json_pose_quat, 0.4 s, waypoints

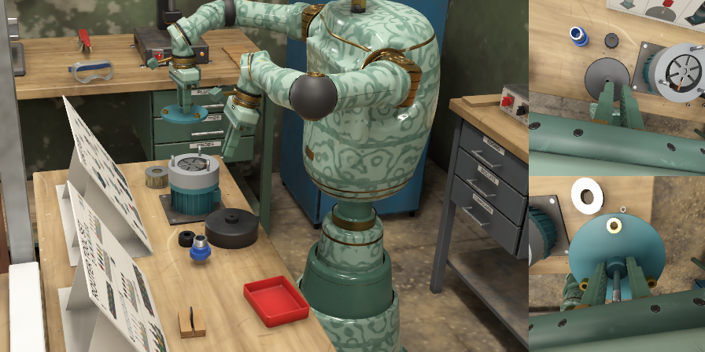R 437 -246 200, 0 1 -100, 18 -98 -1, 27. L 405 122 229, 31 0 -95, 1 -100 0, 11. Base. Camera 822 1706 979, -27 -85 -45, -96 29 4
{"right": {"position": [0.437, -0.246, 0.200], "rotation": [0.004, -0.996, -0.092, 0.000], "gripper": 0.027}, "left": {"position": [0.405, 0.122, 0.229], "rotation": [0.001, -0.988, -0.003, -0.156], "gripper": 0.011}, "base": [0.000, 0.000, 0.000]}

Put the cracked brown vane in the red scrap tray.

{"right": {"position": [0.436, -0.259, 0.202], "rotation": [0.002, -0.996, -0.091, 0.000], "gripper": 0.001}, "left": {"position": [0.423, -0.024, 0.182], "rotation": [-0.001, -0.967, -0.002, -0.253]}}
